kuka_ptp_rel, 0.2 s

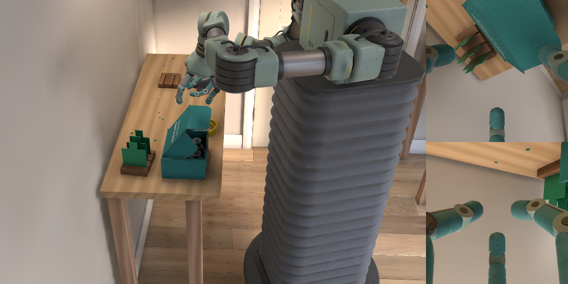R joints -15 40 -4 139 32 -76 -10, 422 -317 165, 81 1 -59, 23 92 33, 33, tips 0 -24 146, 21 12 147, -21 12 146. L joints 92 8 -93 107 105 -97 107, 457 -79 279, 25 -14 -96, -88 37 -29, 89, tips 0 53 147, 46 -26 147, -46 -26 147. Torso joints 484. Base. Camera 679 1188 1042, -18 -79 -59, -98 22 0

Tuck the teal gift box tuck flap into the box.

R: PTP_REL {A1 7.93, A2 7.79, A3 -2.55, A4 0.11, A5 12.55, A6 -13.54, A7 0.65}
L: PTP_REL {A1 1.58, A2 -3.69, A3 -0.95, A4 -7.48, A5 5.84, A6 -1.45, A7 -0.17}
L: GRIP(89.5)
